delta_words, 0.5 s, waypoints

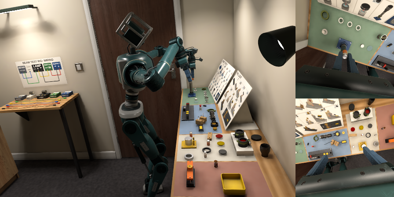R 194 360 1285, 28 96 -4, -13 0 -99, 110. L 323 543 1940, 0 100 0, -5 0 -100, 15. Base. Camera 723, -5 34 94, 99 14 0

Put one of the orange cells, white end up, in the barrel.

R right 0 L left 12 down 1 away 1 tipaway 0 close 6 B500500500
